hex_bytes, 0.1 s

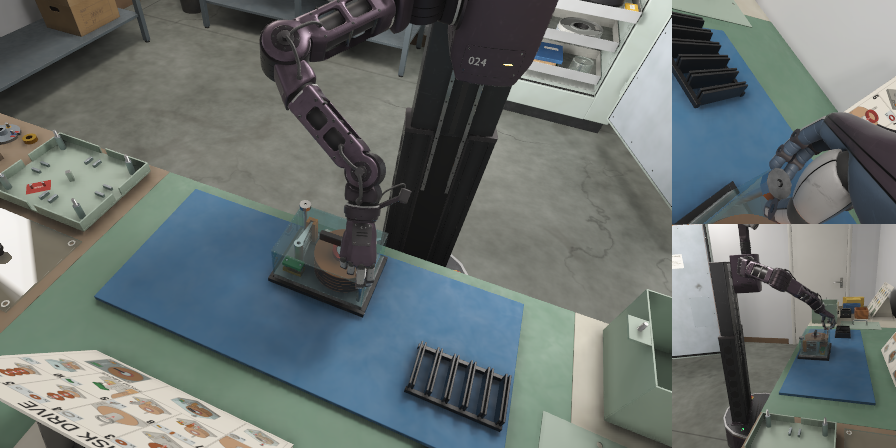R 84 671 475, -1 100 0, -4 0 -100, 21, tips 7 21 104, 21 55 105, 5 55 104, -9 36 47, -18 35 43. Base. Camera 799, 4 74 67, 100 -5 0

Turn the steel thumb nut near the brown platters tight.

8008008008008008009378167E18007F980F7FF8008158068017F28147F97FD81D800800800
